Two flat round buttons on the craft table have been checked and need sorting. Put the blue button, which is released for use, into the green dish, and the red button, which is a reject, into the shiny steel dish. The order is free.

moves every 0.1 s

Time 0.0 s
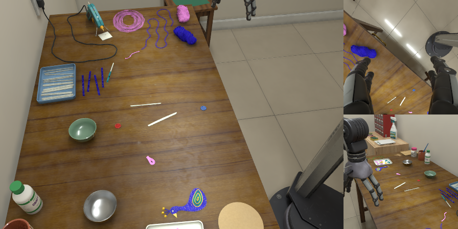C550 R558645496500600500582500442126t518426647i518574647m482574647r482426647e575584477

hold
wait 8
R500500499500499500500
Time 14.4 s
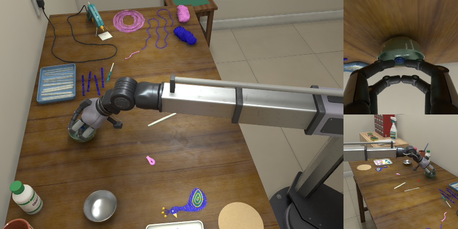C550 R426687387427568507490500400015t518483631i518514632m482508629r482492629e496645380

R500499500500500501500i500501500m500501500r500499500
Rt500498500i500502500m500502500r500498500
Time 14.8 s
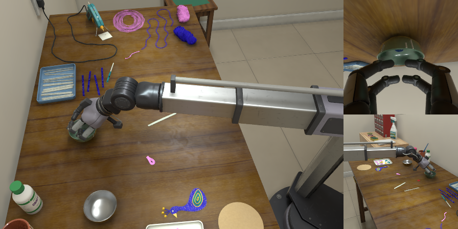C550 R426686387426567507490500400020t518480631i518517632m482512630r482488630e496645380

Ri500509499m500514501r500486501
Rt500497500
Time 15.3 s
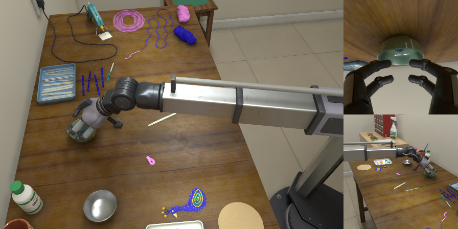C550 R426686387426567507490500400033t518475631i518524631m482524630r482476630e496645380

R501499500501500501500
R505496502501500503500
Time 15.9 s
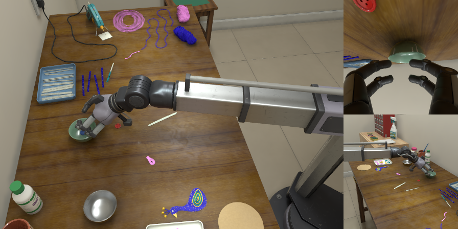C550 R435684391423563509488500401033t518475630i518524631m482524630r482476630e507645382

R537511512499502493500
R530515511499502490500
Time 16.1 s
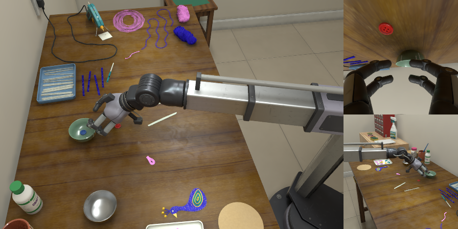C550 R443686393426567510487500401033t518475630i518524631m482524630r482476630e513645384

R522516509499501489500
R514514506499501490500
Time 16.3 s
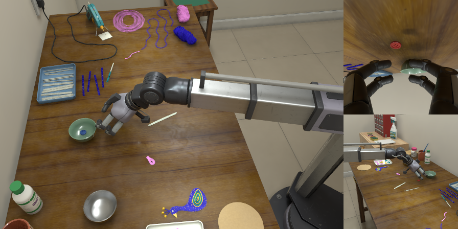C550 R448689395432572510486501401033t518475630i518524631m482524630r482476630e515645386

R510510504499501493500
R506506502499501496500
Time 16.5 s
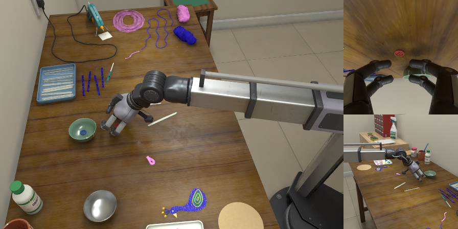C550 R451692396436576510485501401033t518475630i518524631m482524630r482476630e515645386

R503503501499500498500
hold
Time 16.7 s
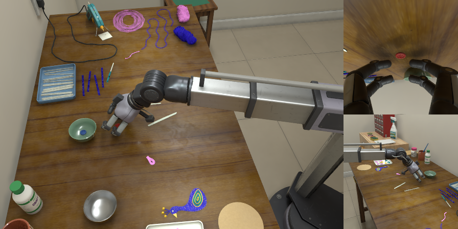C550 R452692396437577510485500401033t518475630i518524631m482524630r482476630e515645387

hold
hold
R501501500500500499500
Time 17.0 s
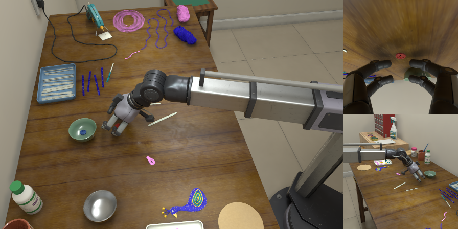C550 R452693396437577509485500401033t518475630i518524631m482524630r482476630e515645387

R503503499500501498500
R503504499500501497500
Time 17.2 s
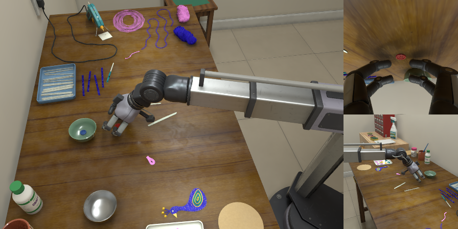C550 R452693396439578510485500401033t518475630i518524631m482524630r482476630e515645387

R502504499500500497500
R501504500499500497500
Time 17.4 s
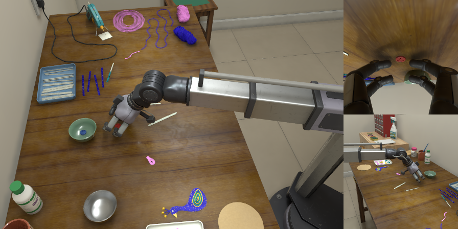C550 R453694396440580510485501401033t518475630i518524631m482524630r482476630e514645387

R501504500499500497500
R500503500500500497500
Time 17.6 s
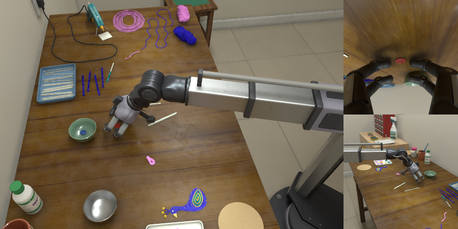C550 R453695396442581509485500401033t518475630i518524631m482524630r482476630e513645387

R499503500500500498500
R500503500500500497500
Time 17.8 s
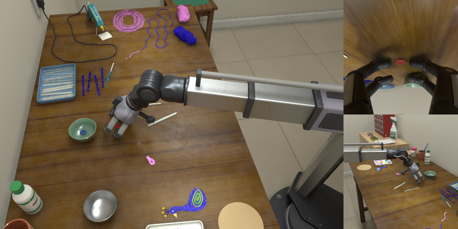C550 R453695396444582509485500401032t518475630i518524630m482524630r482476630e512645387

R500500500500500501500
Rt500500501
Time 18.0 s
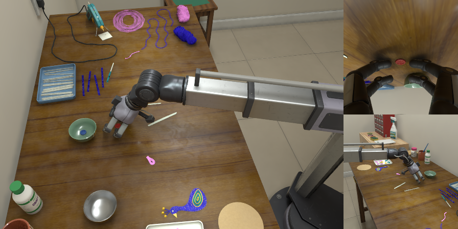C550 R453695396444582509484500401032t518475630i518524629m482524630r482476630e512645387

Ri500501502
hold
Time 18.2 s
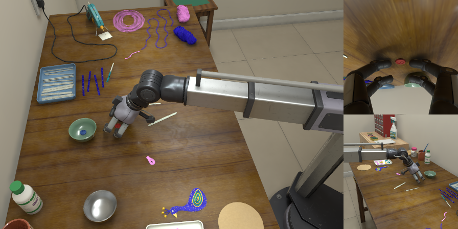C550 R453695396443582509485500401032t518475630i518524630m482524630r482476630e513645387

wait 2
Rt500505500i500496501m500496500r500504500
Rt500510500i500490500m500490500r500510500
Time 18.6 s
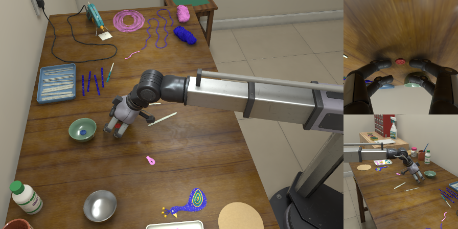C550 R453695396443582509485500401031t518476631i518524630m482523630r482477630e513645387

Rt500511500i500488500m500488500r500512500
Rt500509500i500490500m500490500r500510500
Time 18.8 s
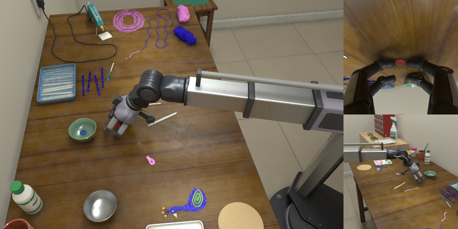C550 R453695396443582509485500401016t518484631i518517630m482516631r482484631e513645387

Rt500503500i500499500m500495500r500505500
Rt500496498i500497498m500500499r500500499
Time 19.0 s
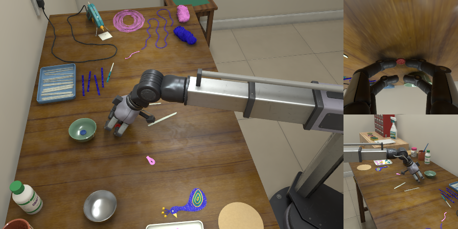C550 R453695396443582509484500401015t518485632i518517631m482512631r482488631e513645387

Rt500498498i500494497m500498498r500502498
Rt500499498i500493497m500497497r500503497
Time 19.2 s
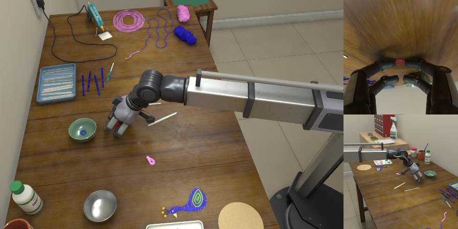C550 R453695396443582509484500401016t518482630i518515630m482512630r482488630e513645387

R500499500t500503499i500494498m500495498r500505498
R501496500501500503500i500496500m500498500r500502500
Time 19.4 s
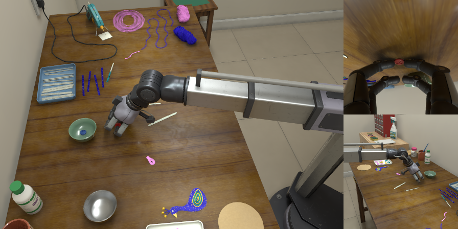C550 R453695396443582509484500401016t518482630i518514630m482509628r482491628e513645387

R501493500501500505500i500497500
R501491500501500507500t500503499
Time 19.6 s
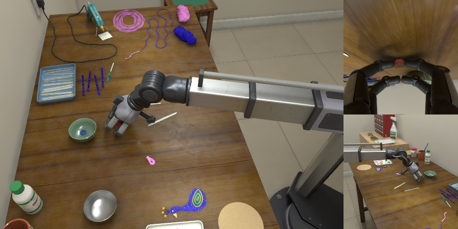C550 R453694396440579510484500401015t518482630i518514631m482508628r482492628e515645386

R501490500501500508500i500496498
R501490500501500507500
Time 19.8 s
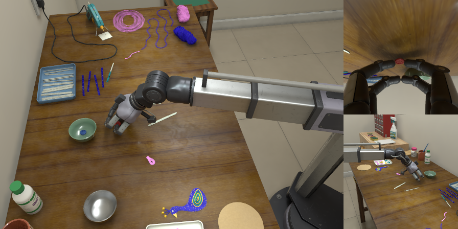C550 R453692396436576510484500401015t518483630i518514631m482508629r482492629e518645386

R500492500501500505500
R500496500501500503500
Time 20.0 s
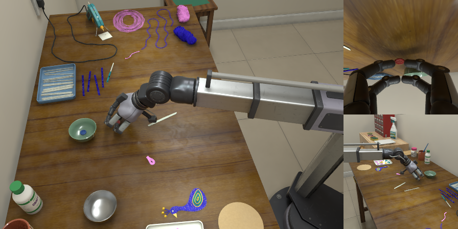C550 R453690396432573511484500401015t518482630i518514631m482508629r482492629e519645386

R500499500500500501500
R500500500
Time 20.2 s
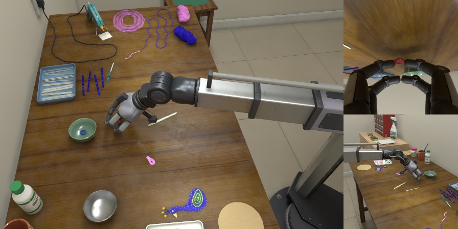C550 R453689396432572511484500401015t518482630i518514631m482508629r482492629e520645386

hold
R500499498500500501500
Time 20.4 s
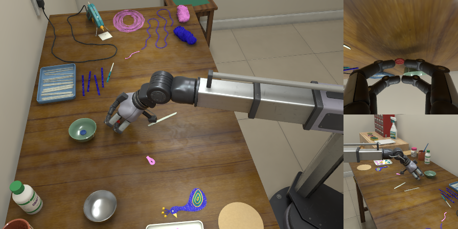C550 R453689396432572511484500401015t518482630i518514631m482508629r482492629e520645386

R500496495500499503500
R501493490501498505500
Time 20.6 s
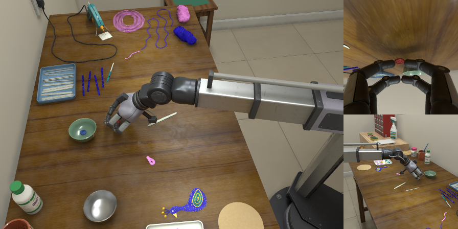C550 R453689395431571511485500401015t518482630i518514631m482508629r482492629e521645385

R501488480501498508500
R500487470501497509500
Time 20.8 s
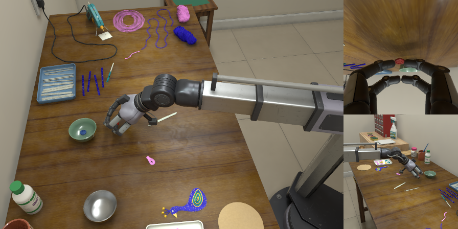C550 R453686391426567510487500401015t518482630i518514631m482508629r482492629e523645382

R500491461501495506500
R499496455500494503500
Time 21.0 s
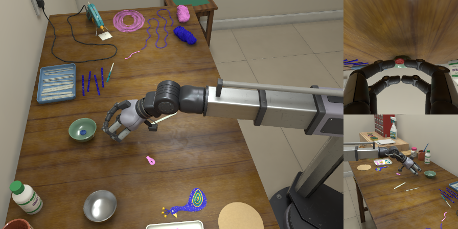C550 R453684383423563508490500400015t518482630i518514631m482508629r482492629e525645376

R499499452500493500500
R499501452500493499500
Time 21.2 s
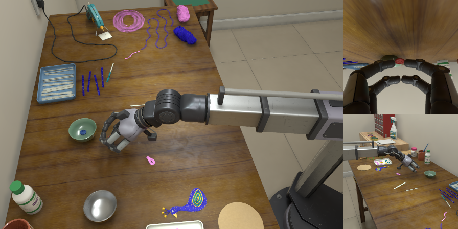C550 R453684372422563504495500400015t518482630i518514631m482508629r482492629e526645369

R499501452500493500500
R499500451500493500500
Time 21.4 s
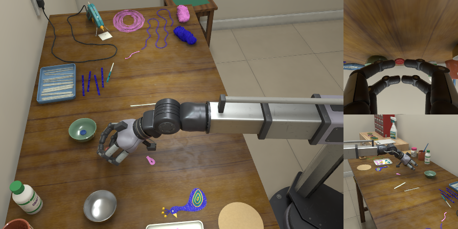C550 R453684361423563500500500400015t518482630i518514631m482508629r482492629e525645361

R499499452500494501500
R499498452499494501500
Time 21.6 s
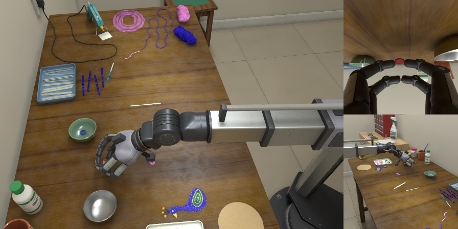C550 R453684351422563497505501400015t518482630i518514631m482508629r482492629e525645354

R499499452499493501500
R499500455500493500500
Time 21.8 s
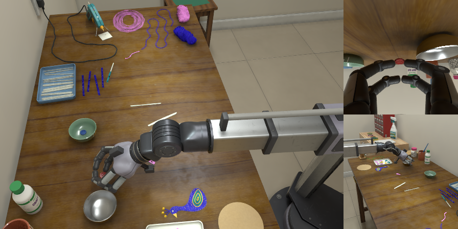C550 R452683340422562493509500400015t518482630i518514631m482508629r482492629e525645347

R499501458500494499500
R499503464500495498500
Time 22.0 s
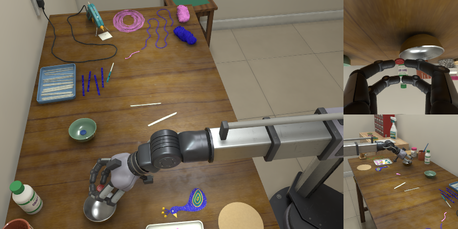C550 R452684331423563489514500401015t518482630i518514631m482508629r482492629e524645341

R499506474500496496500
R499507485500498495500
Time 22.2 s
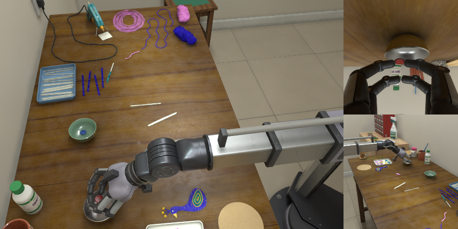C550 R452685325425565487517500401015t518482630i518514631m482508629r482492629e523645336

R499506492500499496500
R499503497
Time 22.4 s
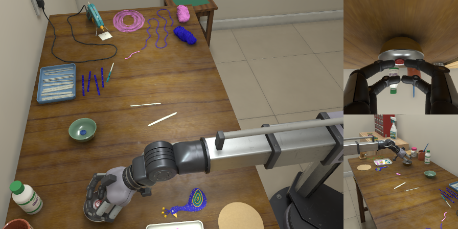C550 R452686322427567487517500402015t518482630i518514631m482508629r482492629e522645335

hold
hold
Rt500502499
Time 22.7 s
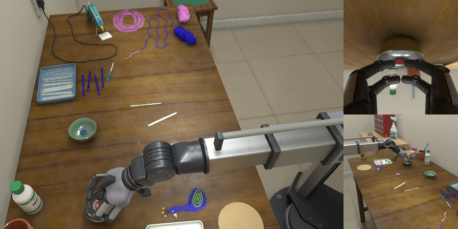C550 R452686322427567487518500402015t518482630i518514631m482508629r482492629e521645335

R500500500t500501500i500498499
Rt500499500i500501500
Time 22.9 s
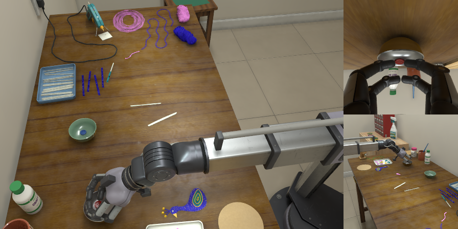C550 R452686322427567487518500402015t518482631i518514631m482508629r482492629e521645335

R500499500501500501500m500501500r500499500
Rt500498500i500503500m500503500r500497500
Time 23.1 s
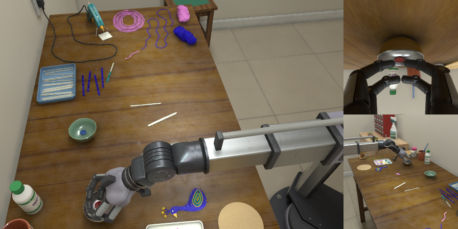C550 R452686322427567487518500402016t518482631i518515631m482509629r482491629e521645335

R501499500500500501500t500495500i500506500m500510501r500490501
R501497503499500502500t500490501i500511500m500516502r500484502
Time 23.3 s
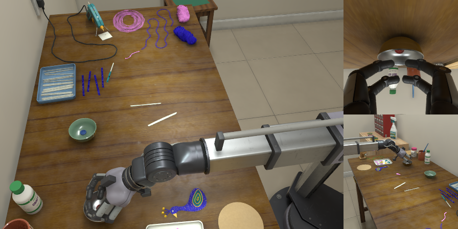C550 R452686322427567487518501402021t518480631i518517631m482512629r482488629e522645335

R502495508499501503500t500487501i500514500m500519502r500481502
R504493519499502504500t500492500
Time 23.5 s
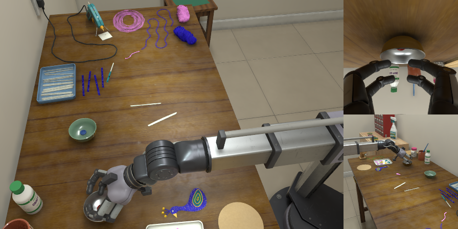C550 R452685324425565487517500401036t518472631i518525631m482523630r482477630e523645336

R507492530499504505500m500508500r500492500
R509494540500505504500
